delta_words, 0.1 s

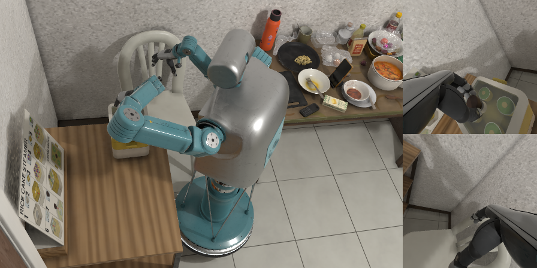R -5 1492 1416, 0 100 0, -88 0 47, 96, tips 15 -12 123, 21 106 124, 4 106 125. L -139 1388 1074, 0 100 0, 98 -1 -20, 29, tips 15 -22 125, 24 -65 126, 7 -67 126. Base. Camera 1624, 9 81 57, 99 -12 0

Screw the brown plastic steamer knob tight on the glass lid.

R right 0 L right 1 down 1 cw 25 close 16t501487498i500502500m499502499 B500500500
